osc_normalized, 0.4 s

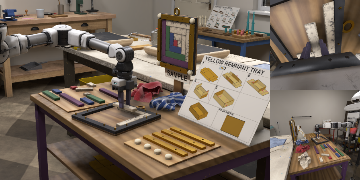R 722 -254 66, -1 0 -100, 98 20 -1, 31. Base. Camera -234 -1726 642, 54 79 -28, 83 -57 0

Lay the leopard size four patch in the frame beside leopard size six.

[0.048, 0.030, -0.017, 0.002, -0.007, 0.007, 1.00, 0.000, 0.000, 0.000]
